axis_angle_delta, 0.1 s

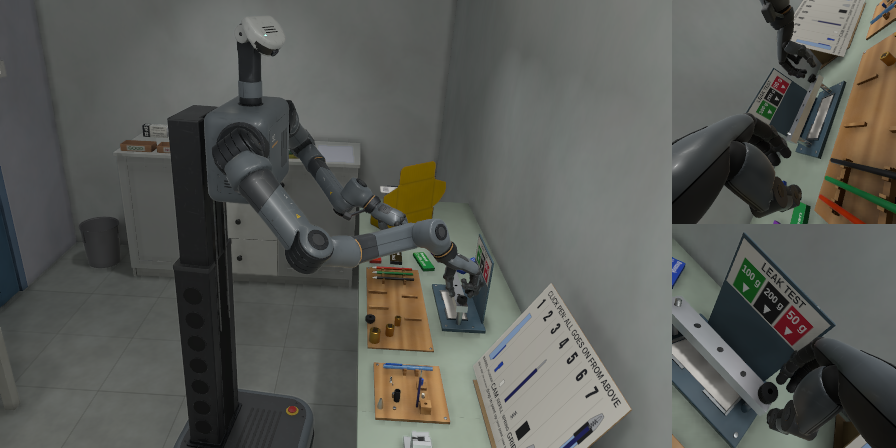R 671 -83 121, 5 -1 -100, 96 29 4, 31, tips 17 23 124, 26 71 124, 6 71 125, -13 40 67. L 487 187 128, 42 11 -90, -81 50 -32, 36, tips 17 -22 123, 26 -75 124, 6 -75 124, -13 -40 66. Base. Camera 488 -1420 897, -12 90 -41, 99 15 4

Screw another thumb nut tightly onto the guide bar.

right position: -2.3 -3.0 0.7; rotation: -0.23 -0.78 0.58 7.0; gripper: 3.2; thumb: 0.0 0.0 0.0; index: 0.0 0.0 0.0; middle: 0.0 0.0 0.0; ring: 0.0 0.0 0.0
left position: -1.1 -4.8 -1.3; rotation: -0.23 0.95 -0.23 4.5; gripper: 3.4; thumb: 0.0 0.0 0.0; index: 0.0 0.2 0.0; middle: 0.0 0.0 0.0; ring: 0.0 -0.1 0.0
base: 0.0 0.0 0.0
